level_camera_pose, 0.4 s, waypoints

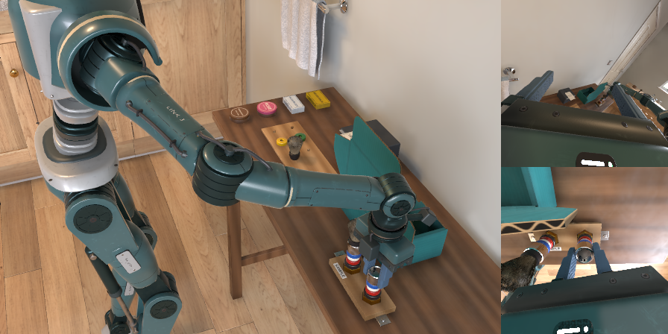R 238 879 757, -1 100 1, 52 2 -85, 31. L -106 442 1476, 89 7 -46, -43 -23 -87, 110. Base. Camera 962, 0 63 78, 100 1 0
R560720439499600501552502415031 L473610619589507454457477413110 B500500500

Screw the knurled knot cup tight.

R560720439499600501552502415046 B499500500
